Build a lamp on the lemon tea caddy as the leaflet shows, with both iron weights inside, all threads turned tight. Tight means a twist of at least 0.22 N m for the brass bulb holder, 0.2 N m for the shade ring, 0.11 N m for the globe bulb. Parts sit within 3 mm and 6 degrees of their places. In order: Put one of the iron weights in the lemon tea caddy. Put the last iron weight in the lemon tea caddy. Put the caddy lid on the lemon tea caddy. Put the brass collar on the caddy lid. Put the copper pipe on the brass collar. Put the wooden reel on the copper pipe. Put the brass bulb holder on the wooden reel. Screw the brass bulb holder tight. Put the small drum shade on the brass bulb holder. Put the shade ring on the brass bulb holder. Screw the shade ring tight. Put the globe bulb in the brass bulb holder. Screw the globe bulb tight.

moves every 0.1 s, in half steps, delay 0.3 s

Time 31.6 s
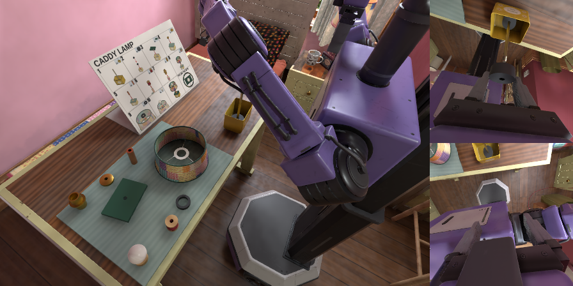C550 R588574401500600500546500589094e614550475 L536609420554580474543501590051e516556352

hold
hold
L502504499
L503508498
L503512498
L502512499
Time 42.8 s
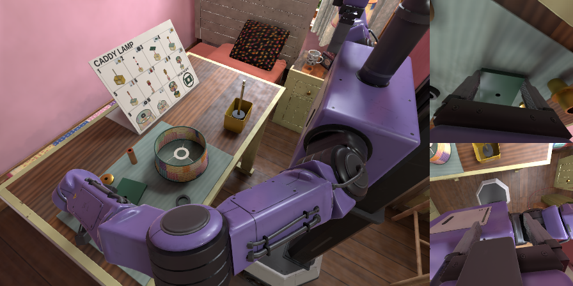C550 R588574401500600500546500589094e614549475 L438669319506598520404500526085e499575269

L540354541500502500500e533454474
L556354555e533452481
L570362570499504498500e531444493
L581374579499506498500e525444503
L591386589499506498500e522442512
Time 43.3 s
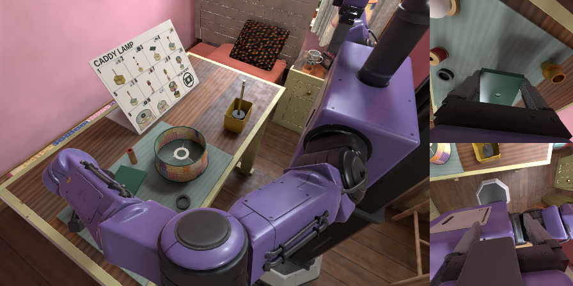C550 R588574401500600500546500589094e614549475 L442647323505598520404499527085e505567264

L598396596499506498500e518440522
L605406604499506498500e517438532
L608414607501506497500
L611426612501506497500
L613434613502506499500
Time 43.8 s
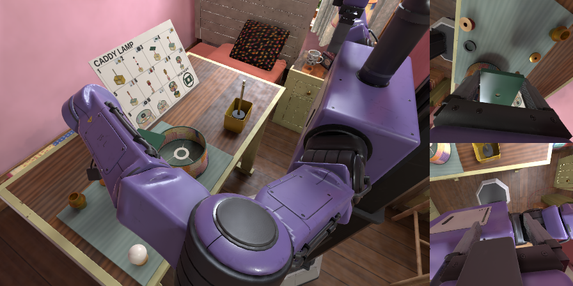C550 R588574401500600500546500589094e614549475 L459623340505598519405499530085e510555266

L616444616502508499500
L618450617502508499500e515442573
L621458620501508497500e512446582
L622466622501506497500e514450590
L623476624502506499500e517452598
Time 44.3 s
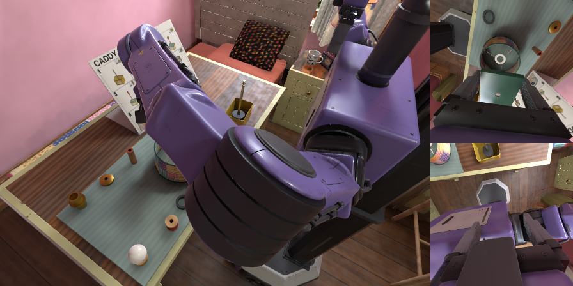C550 R588574401500600500546500589094e614549474 L482609363506598519406499534085e513542278

L623484624502508499500e521458605
L623494624502508499500e523466611
L624506623502508499500e526474616
L621526620502506499500
L613544613503506498500
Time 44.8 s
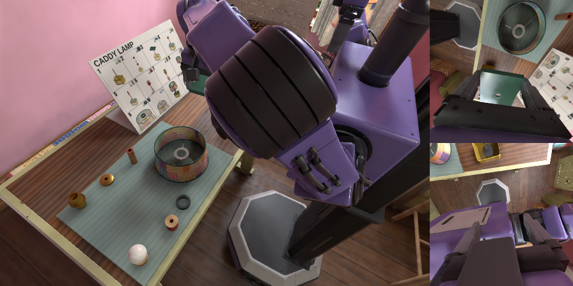C550 R588574401500600500546500589094e614549474 L506603387507598518408500539085e517532298

L589558588
L561562559503504498500
L531546530
hold
hold
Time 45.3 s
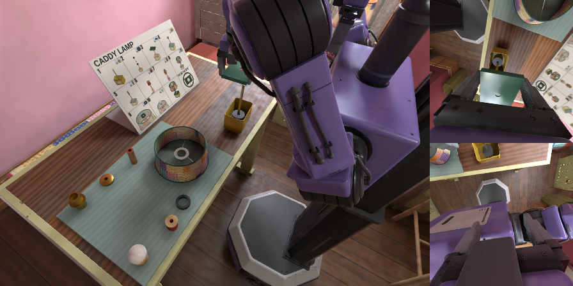C550 R588574401500600500546500589094e614549474 L528609409508598518409500542085e522530320

hold
hold
hold
L499504498
L499508498
L498512497
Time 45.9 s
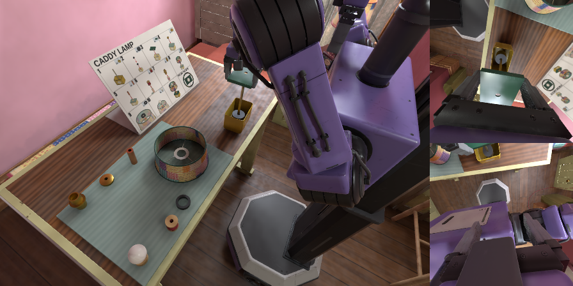C550 R588574401500600500546500589094e614550474 L530614412509598519410500543085e522531323

L499512498
L499514498
L501514497
L501514497
L500514500
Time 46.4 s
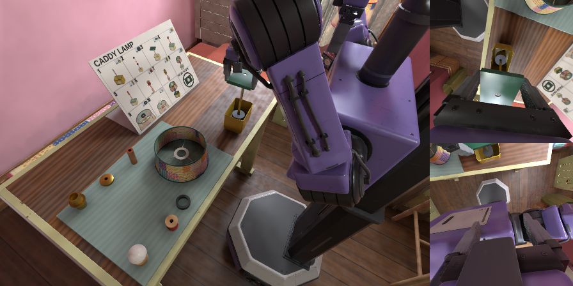C550 R588574401500600500546500589094e614550474 L530616411509598519410500543085e521531323

L500512500
L500514500
L500512500
L500514500
L500512500
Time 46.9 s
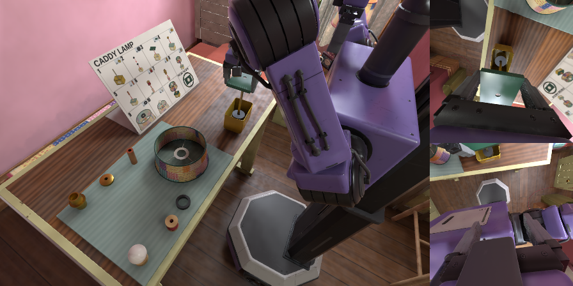C550 R588574401500600500546500589094e614550474 L530619411509598519410500543085e521532324

L500514500
L500514500
L500514500
L500512500
hold
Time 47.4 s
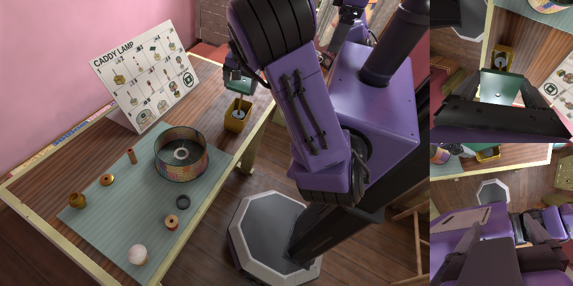C550 R588574401500600500546500589094e614550474 L530622411509598519410500543085e521532325

hold
hold
hold
L500522500501500497500
L499546498501500494500
L499574498502500492500
